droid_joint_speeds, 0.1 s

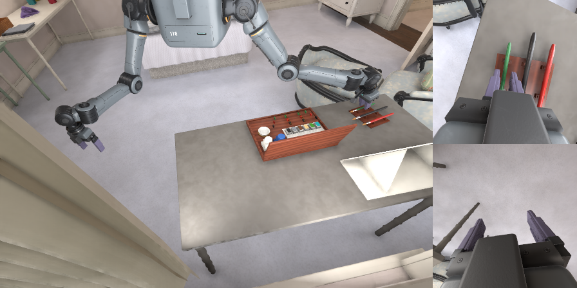R joints 22 13 7 77 41 -105 -51, 520 -439 67, 0 0 -100, 0 -100 0, 94. L joints -2 33 83 57 27 -69 13, -18 882 38, -23 34 -91, 83 56 0, 24. Torso joints 447. Base. Camera 992 375 789, -62 -22 -75, -23 97 -9

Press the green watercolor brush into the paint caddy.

[0.00, 0.00, 0.00, 0.00, 0.00, 0.00, 0.00, 0.00, 0.02, 0.01, 0.02, -0.09, -0.02, 0.07, 0.01, 0.93, 0.000, 0.000, 0.000, 0.00]
